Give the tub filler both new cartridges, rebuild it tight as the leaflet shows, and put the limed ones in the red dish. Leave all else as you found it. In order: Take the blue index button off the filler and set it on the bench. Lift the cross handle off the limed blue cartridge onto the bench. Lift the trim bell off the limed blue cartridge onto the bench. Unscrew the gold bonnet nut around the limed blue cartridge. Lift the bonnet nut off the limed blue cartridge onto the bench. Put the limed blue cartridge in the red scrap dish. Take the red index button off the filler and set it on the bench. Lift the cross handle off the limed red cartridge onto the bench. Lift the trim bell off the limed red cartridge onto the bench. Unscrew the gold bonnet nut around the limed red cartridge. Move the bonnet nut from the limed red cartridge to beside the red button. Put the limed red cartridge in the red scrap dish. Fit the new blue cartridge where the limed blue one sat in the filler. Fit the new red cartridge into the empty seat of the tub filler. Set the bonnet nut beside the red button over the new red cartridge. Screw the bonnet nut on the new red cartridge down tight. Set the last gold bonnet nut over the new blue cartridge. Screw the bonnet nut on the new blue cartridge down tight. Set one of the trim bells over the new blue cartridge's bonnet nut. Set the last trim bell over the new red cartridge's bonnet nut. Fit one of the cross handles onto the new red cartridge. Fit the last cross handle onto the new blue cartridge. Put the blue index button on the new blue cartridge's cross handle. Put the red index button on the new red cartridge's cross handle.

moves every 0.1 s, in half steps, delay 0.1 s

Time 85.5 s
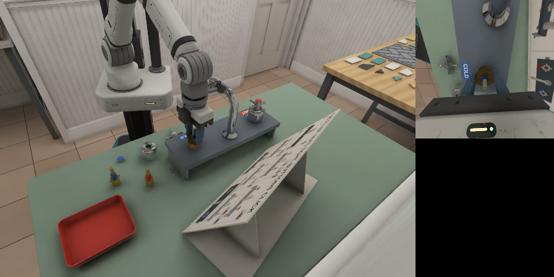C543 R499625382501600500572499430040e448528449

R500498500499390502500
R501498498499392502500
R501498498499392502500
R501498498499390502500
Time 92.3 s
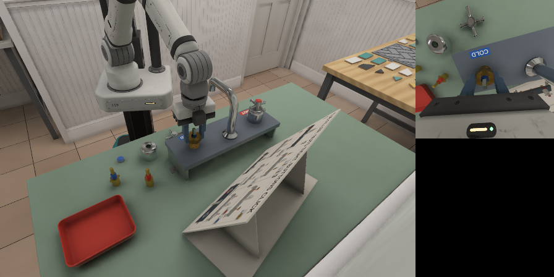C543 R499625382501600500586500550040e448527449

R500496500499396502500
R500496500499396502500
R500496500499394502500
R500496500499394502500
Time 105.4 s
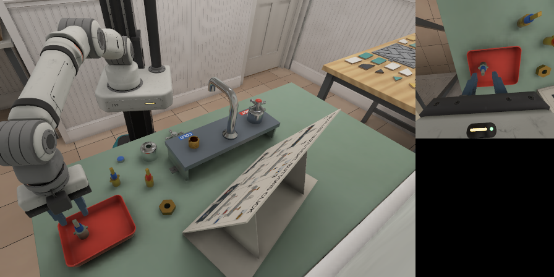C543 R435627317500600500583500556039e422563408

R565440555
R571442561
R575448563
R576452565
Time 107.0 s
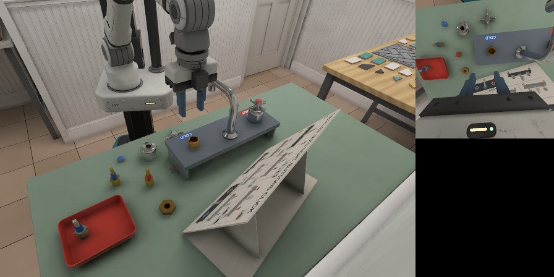C543 R500590372500600500583500556042e445528447

R581478569
R583480569
R583482569
R583488571
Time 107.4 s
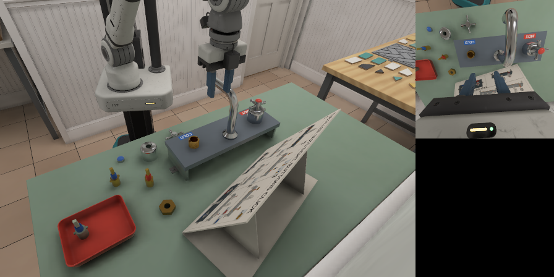C543 R517585387500600500583500556042e452527454

R583492571
R585498572
R585506572
R581518569
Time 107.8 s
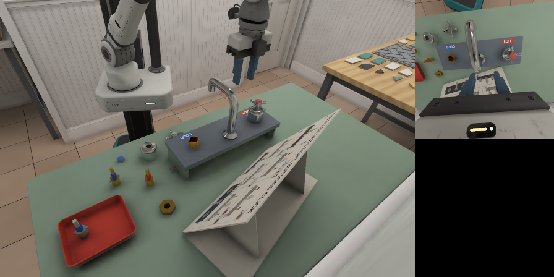C543 R533584401500600500583500556042e460529458

R576532565
R563548553
R548560542
R528562523
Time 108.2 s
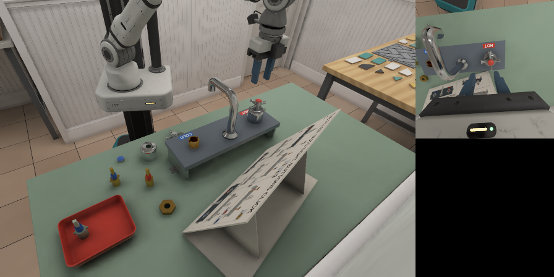C543 R550592415500600500583500556042e469533462

R513554512
R503532503
hold
R500500500
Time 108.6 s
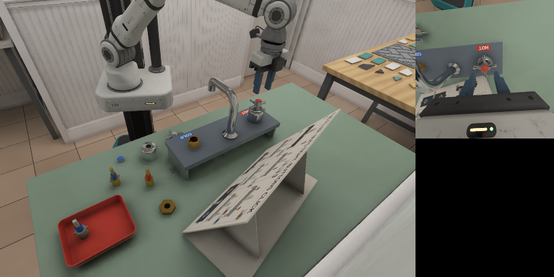C543 R553601418500600500583500556042e472535463

hold
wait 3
R499524502
R499548502
R499556502
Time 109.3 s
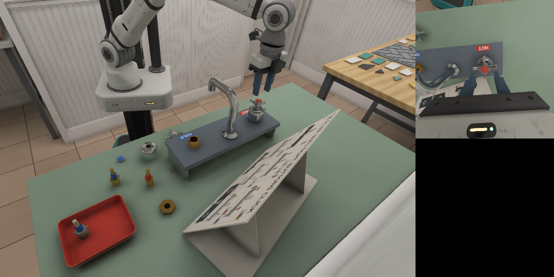C543 R553605418500600500583500556042e472535463

R499548502
R499528502
hold
hold
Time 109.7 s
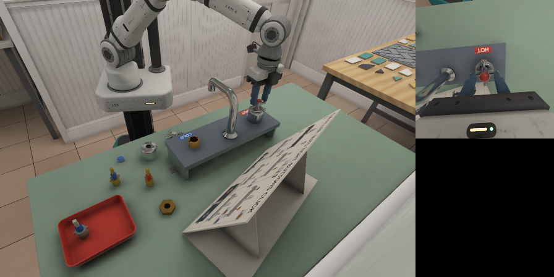C543 R553613418500600500583500556042e473536463

R498498499500500500460
R500500500500500500460
R500500500500500500460
R500498500500500500462
hold
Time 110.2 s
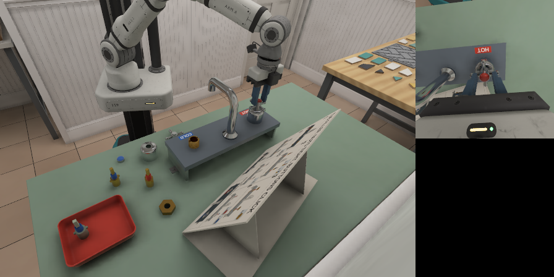C543 R553613418500600500583500556029e473536463

hold
hold
hold
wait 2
R501482502
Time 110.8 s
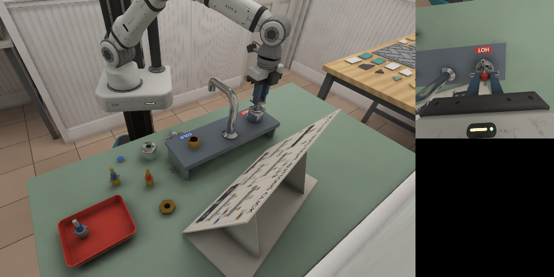C543 R553613418500600500583500556023e473536463

R505468506
R516472524
R529492542
R545512564
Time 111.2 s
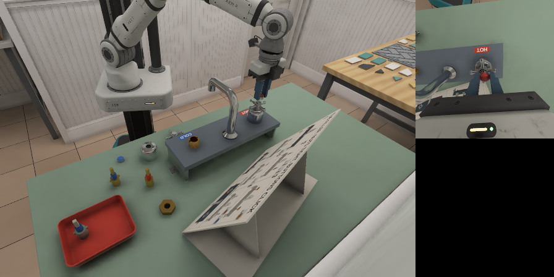C543 R554608420500600500583500556023e473536464

R554524577
R558536583
R556544582
R554552577
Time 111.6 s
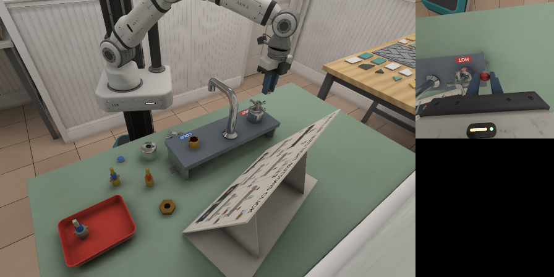C543 R565613436500600500583500556023e480539470

R551558574
R548566569
R543572563
R536582553
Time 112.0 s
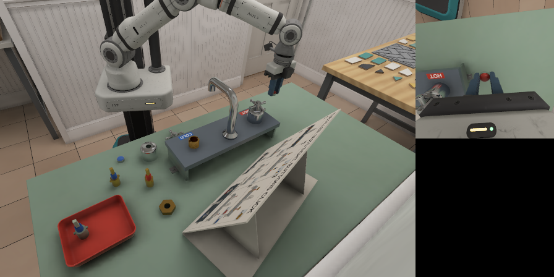C543 R574623450499600500583500556023e488547476

R529588540
R517584526
R509570513
R503546505
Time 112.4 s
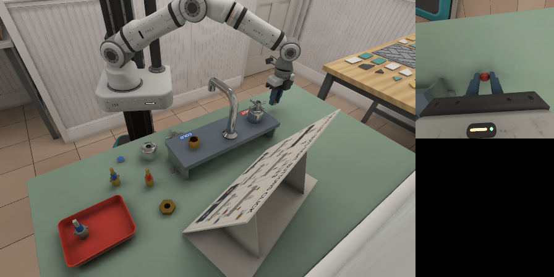C543 R582643461499600500583500556023e496556479

R502526501
R498512499
hold
hold
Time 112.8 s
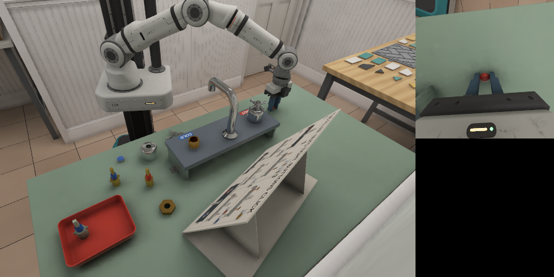C543 R582650461500600500583500556023e497559479

R498502499
R498500499500500500519
hold
hold
hold
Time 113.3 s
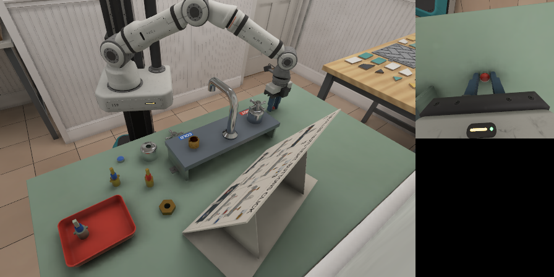C543 R582650461500600500583500556032e497558479

hold
hold
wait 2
R500470500500500500540
R499440498500500500540
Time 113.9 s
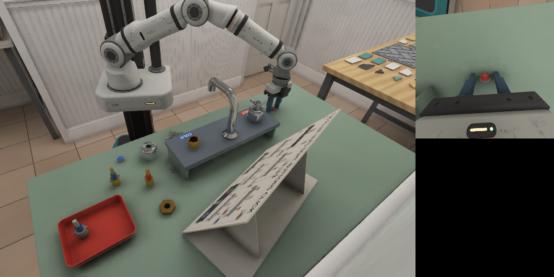C543 R582650461500600500583500556042e497558479

R494412492500500500540
R490402484500500500540
R483400474500500500538
R474404463
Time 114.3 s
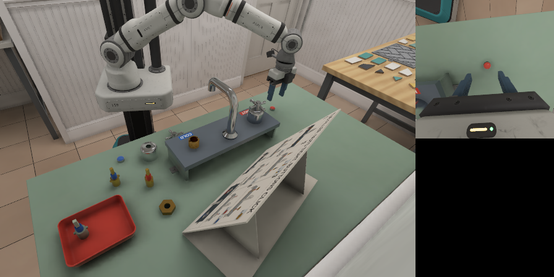C543 R581631459500600500583500556066e493552479

R465414450
R456424438
R449440428
R445454420
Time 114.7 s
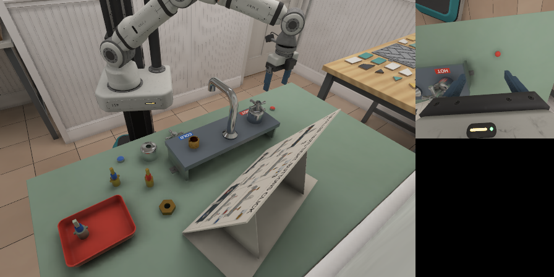C543 R573613447501600500583499556090e485543475

R442472417
R440484415
R440498415
R445510420
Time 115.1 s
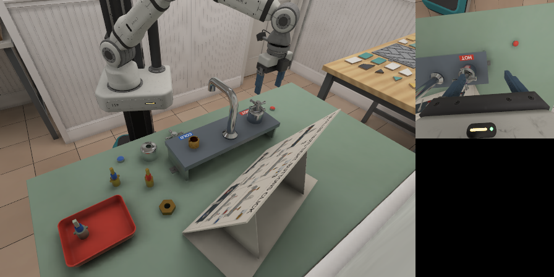C543 R560608429501600500583499556090e477537468

R459524442
R476532468
R491542487
R497544497
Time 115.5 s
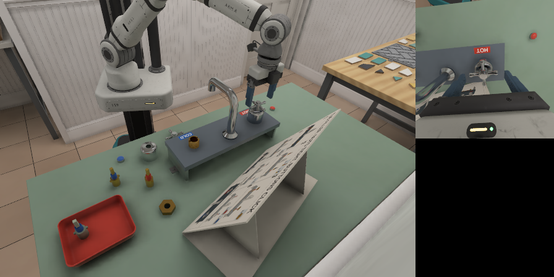C543 R553613419500600500583499556090e473536463

R498528499
R500510500
hold
R500500500500500500460
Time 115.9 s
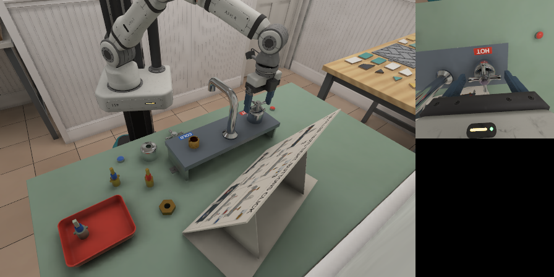C543 R553619418500600500583500556090e474537462

R500500500500500500460
R500498500500500500460
hold
R500500500500500500460
R500500500500500500460
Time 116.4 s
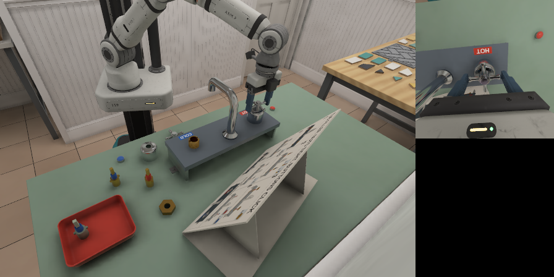C543 R553618418500600500583500556072e474537462

R500500500500500500490
R500500500500500500490
R500500500500500500490
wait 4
R500474500500500500507
R499448502
R493436508
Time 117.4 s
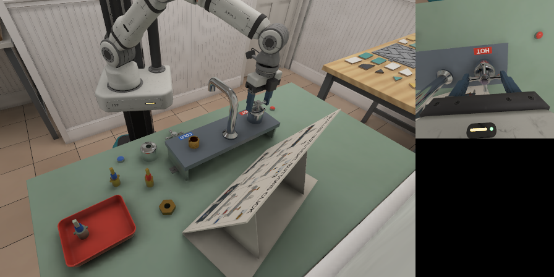C543 R553617418500600500583500556071e473537462

R487442517
R476464532
R464490550
R456520562
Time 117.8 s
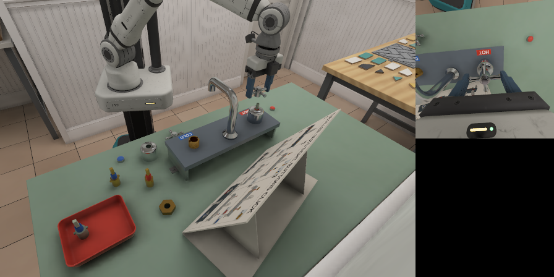C543 R550606422500600500583499556072e469532466

R453544565499500502507
R455564559
R461576553
R469586541
